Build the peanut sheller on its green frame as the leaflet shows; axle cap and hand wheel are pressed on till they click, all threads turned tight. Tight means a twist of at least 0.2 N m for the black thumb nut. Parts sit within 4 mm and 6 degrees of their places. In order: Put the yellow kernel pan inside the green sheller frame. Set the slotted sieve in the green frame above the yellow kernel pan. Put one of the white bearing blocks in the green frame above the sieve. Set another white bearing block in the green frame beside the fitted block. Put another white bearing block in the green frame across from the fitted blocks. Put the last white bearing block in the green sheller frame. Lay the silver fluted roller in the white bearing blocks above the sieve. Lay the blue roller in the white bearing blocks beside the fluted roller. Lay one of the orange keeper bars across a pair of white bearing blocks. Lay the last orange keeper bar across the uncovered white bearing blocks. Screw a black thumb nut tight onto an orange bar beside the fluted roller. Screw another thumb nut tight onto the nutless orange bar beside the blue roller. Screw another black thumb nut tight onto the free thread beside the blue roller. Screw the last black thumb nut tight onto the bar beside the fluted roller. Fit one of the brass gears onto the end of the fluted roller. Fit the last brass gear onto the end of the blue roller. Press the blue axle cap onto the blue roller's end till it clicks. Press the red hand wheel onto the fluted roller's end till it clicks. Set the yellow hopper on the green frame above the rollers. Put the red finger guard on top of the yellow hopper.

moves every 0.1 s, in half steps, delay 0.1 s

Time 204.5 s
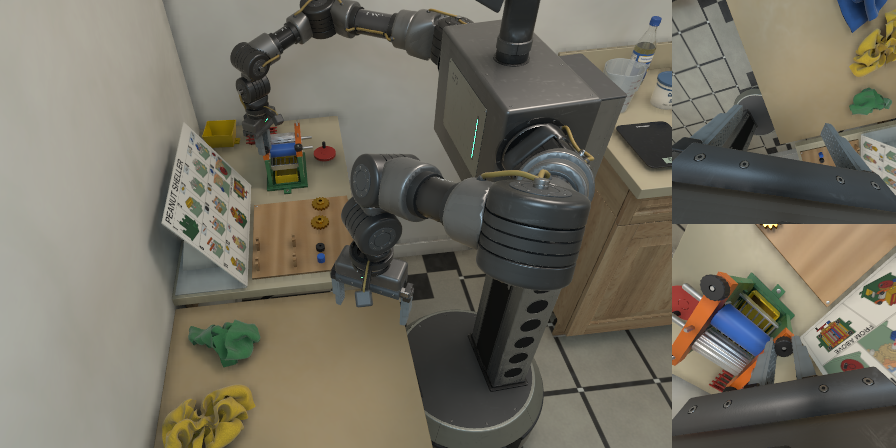C544 R432729569500600500453500412023e481639598 L503687388500600500409500541110e543596345

R500500500500446500500
R500500500500402500500
R500500500501378502500
R500500500501372502500e498476492
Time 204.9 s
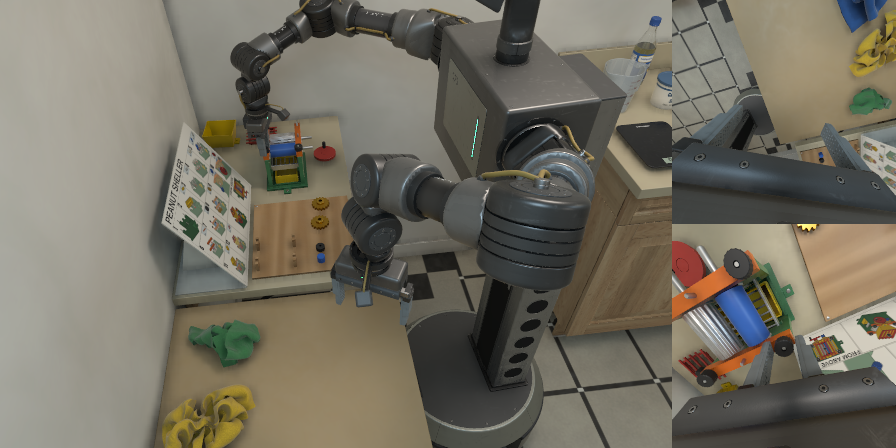C544 R432729569500600500497500400032e481638597 L503687388500600500409500541110e543596345

R500500500500372500500
R500498500500370500500
R502498499500372500500
R503500501502372499500
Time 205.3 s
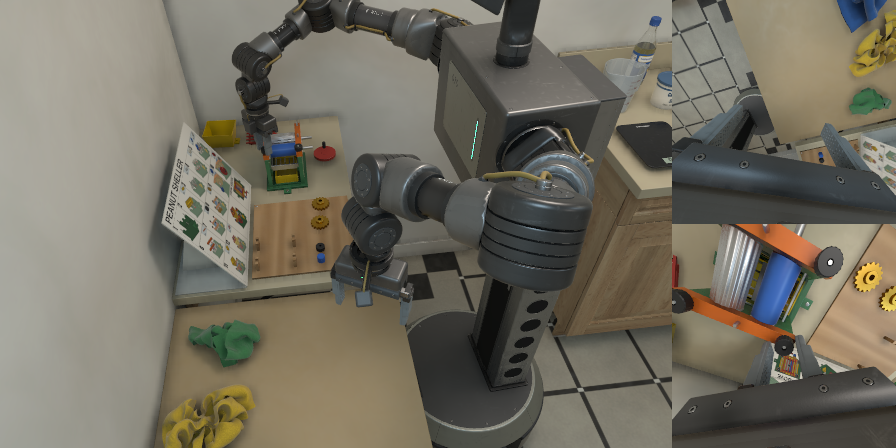C544 R432729569500600500576500435032e481634596 L503687388499600500409499541110e543597346

R500500500500370500500e499498498
R500500500500372500500
R500500500500370500500e500500500
R500500500501370502500e500500500
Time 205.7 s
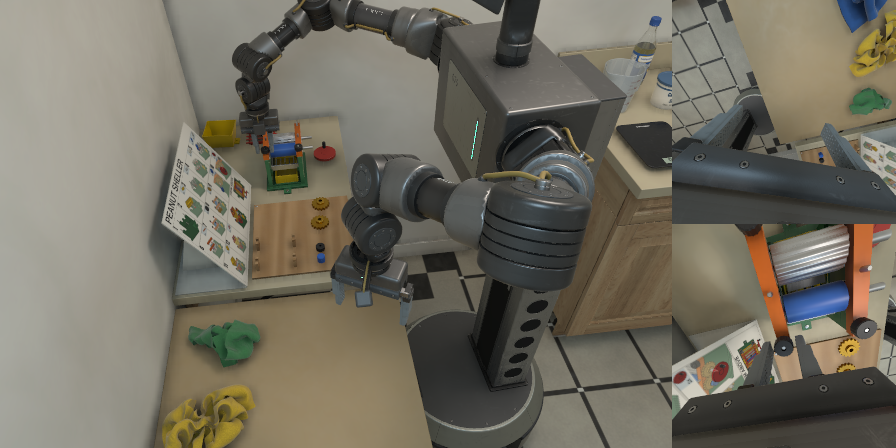C544 R432729569500600500600500507032e480632596 L503687388500600500409500541110e543597346

R500500500501372502500e501504502
R501500502500374500500
R501500502500370500500e500502500
R500498500500372500500
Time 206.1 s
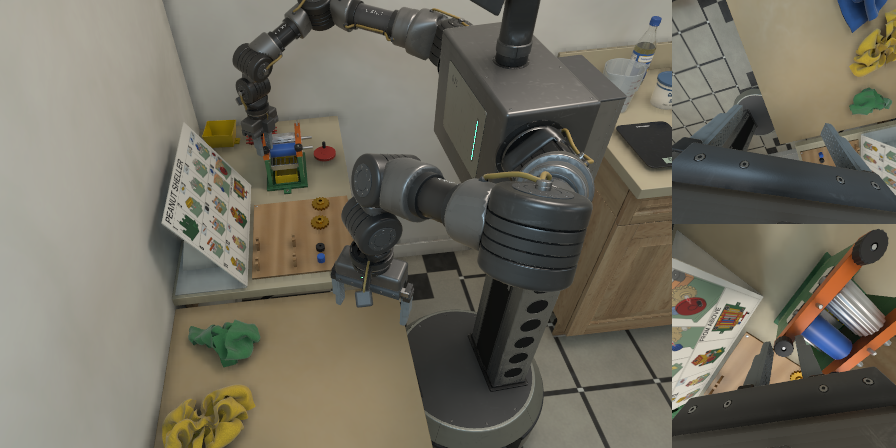C544 R432729569500600500547500588032e480632595 L503687388500600500409500541110e543597346

R500500500500372500500e501504502
R500500500500372500500e499502498
R500500500500370500500e500508504
R500498500500372500500
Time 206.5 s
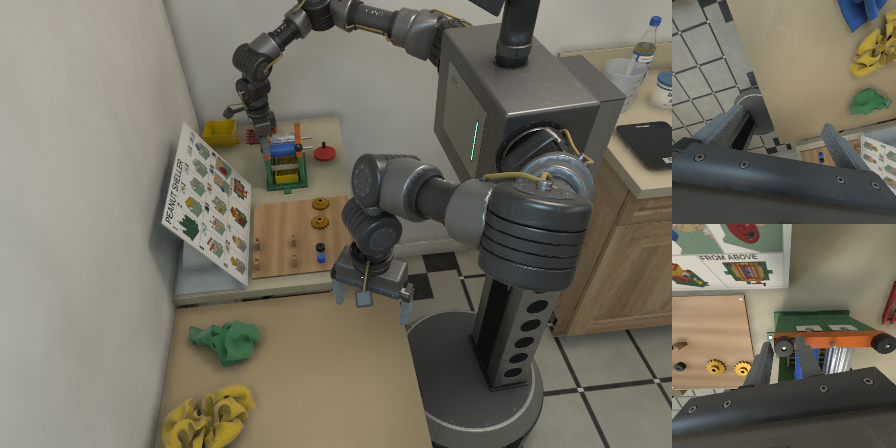C544 R432729569500600500460500592032e480632595 L503687388500600500409500541110e543597346

R501502502500372500500e500500500
R500500500500370500500e502504503
R500498500500370500500
R500498500500380500500
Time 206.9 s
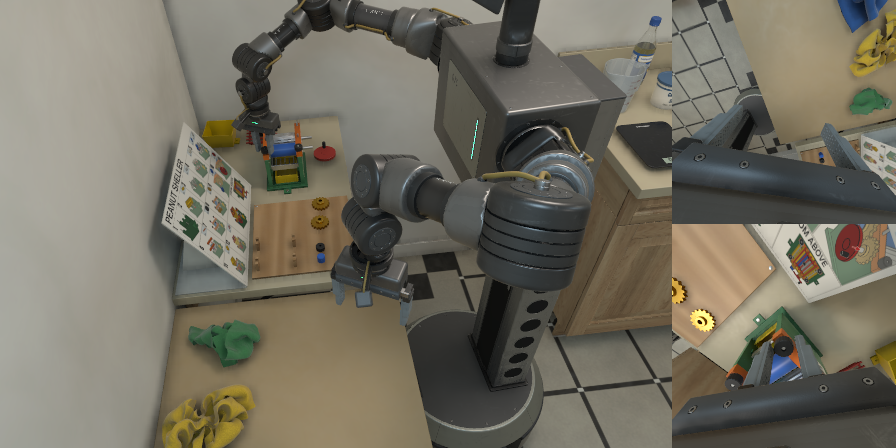C544 R432729569500600500404500527032e480633596 L503687388500600500409500541110e543597346

R500500500500420500500
hold
hold
hold
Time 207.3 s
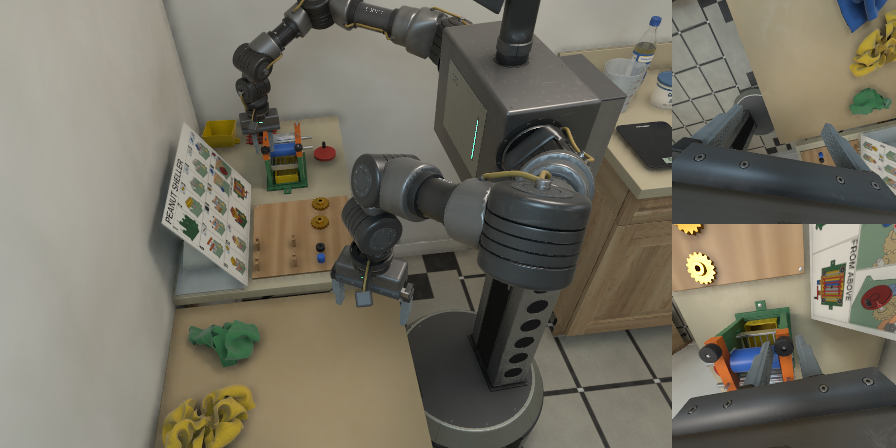C544 R432729569500600500402500481032e480631595 L503687388500600500409500541110e543597346

R500498500500504500468
R500498500500514500500
R500500500500554500500
R500502500500598500500
R500502500500622500500
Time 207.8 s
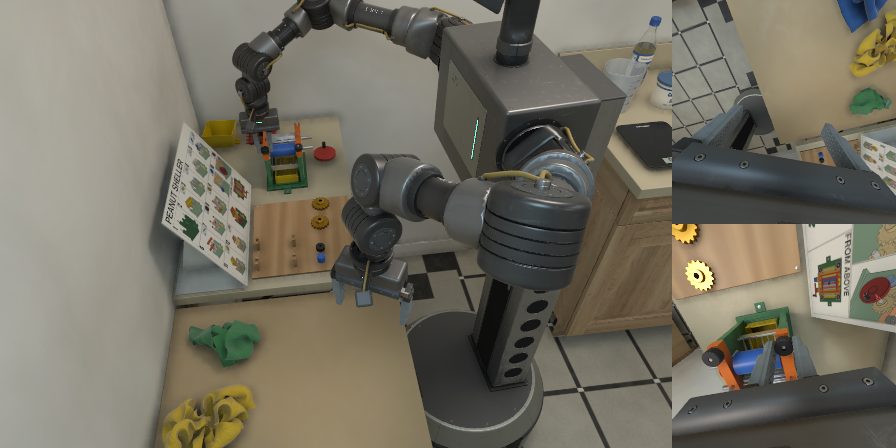C544 R432729569500600500400500496024e480632595 L503687388500600500409500541110e543597346

R500502500500628500500
R500502500500628500500
R500502500500630500500
R500502500500630500500e501508502
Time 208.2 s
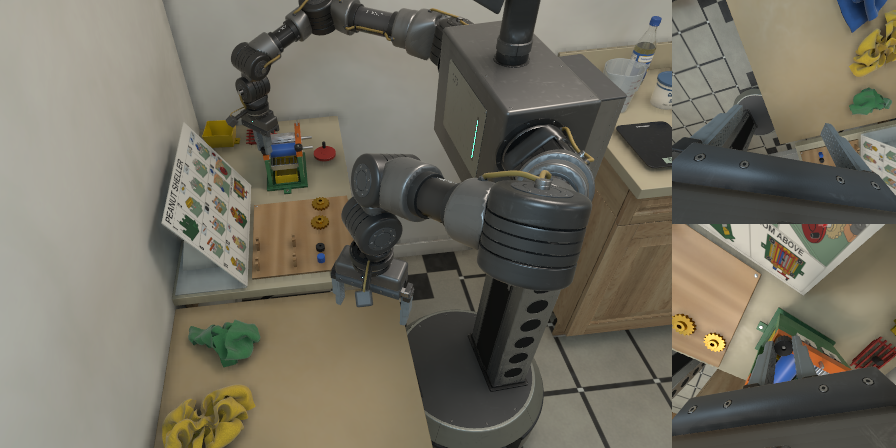C544 R432729569500600500424500565023e481636597 L503687388500600500409500541110e543597346

R500500500500628500500
R500500500500628500500e501502502
R500500500500628500500e500498500
R500500500500630500500e500498500
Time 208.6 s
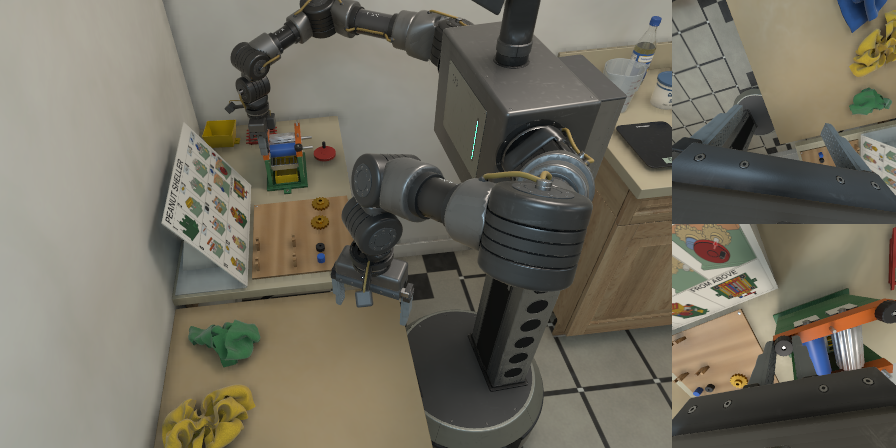C544 R432729569500600500514500599023e481638598 L503687388500600500409500541110e543597346

R500500500500628500500e500500500
R500500500500630500500e500498500
R500500500500630500500e500498500
R500500500500630500500e500500500
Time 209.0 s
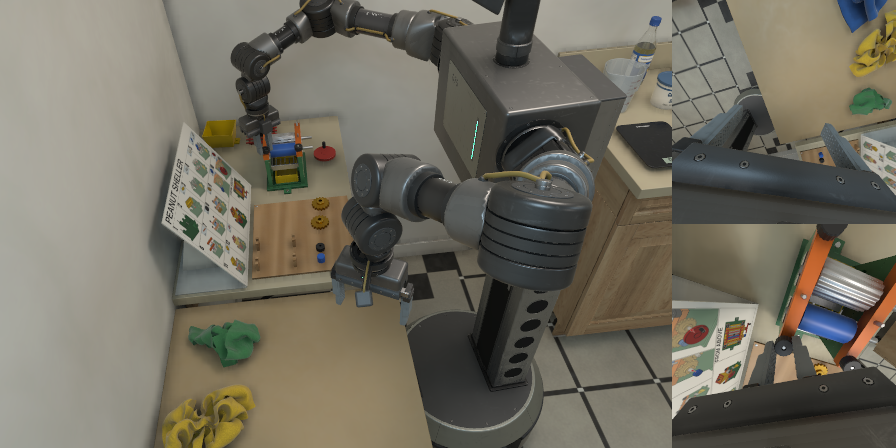C544 R432729569500600500586500551023e481638597 L503687388500600500409500541110e543597346

R500500500500628500500e500498500
R500500500500628500500e500498500
R500500500500628500500e500500500
R500500500500628500500
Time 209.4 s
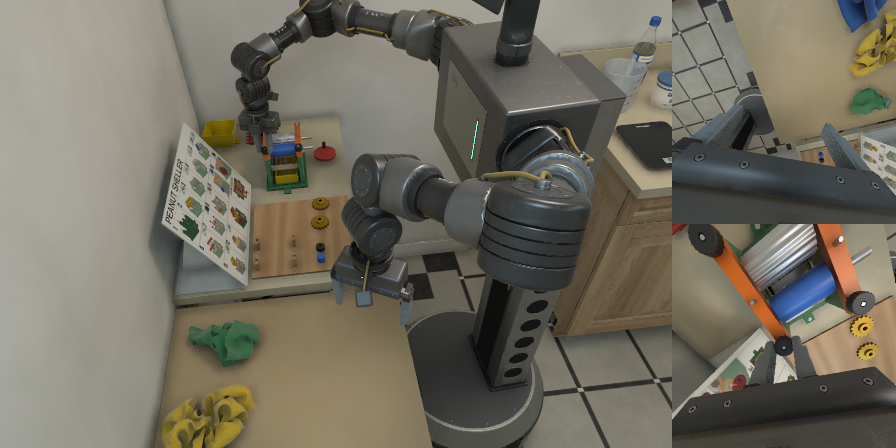C544 R432729569500600500593500465023e481637597 L503687388500600500409500541110e543597346

R500500500500628500500e500502500
R500500500500630500500e500502500
R500500500500628500500e499492498
R500500500500628500500
